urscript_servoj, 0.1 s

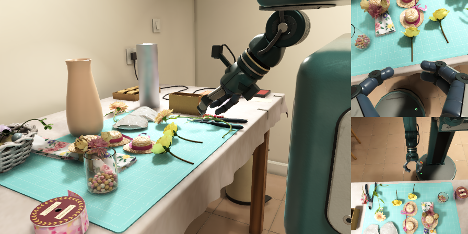R joints 19 60 49 131 103 42 -81, 392 -272 884, 67 0 -74, -13 -99 -11, 38, tips 0 -30 109, 10 22 109, -10 22 109. Torso joints 734. Camera 138 290 1055, 49 -82 -28, -86 -51 -3
servoj([0.3239, 1.0399, 0.8580, 2.2948, 1.7959, 0.7339, -1.4188])
rq_move(164)
set_thumb([0.000, -0.030, 0.109])
set_index([0.010, 0.022, 0.109])
set_middle([-0.010, 0.022, 0.109])
set_torso([0.734])

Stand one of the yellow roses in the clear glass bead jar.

servoj([0.2296, 0.9104, 0.8660, 2.1737, 1.9093, 0.5405, -1.2798])
rq_move(185)
set_thumb([0.000, -0.025, 0.108])
set_index([0.010, 0.017, 0.109])
set_middle([-0.010, 0.017, 0.109])
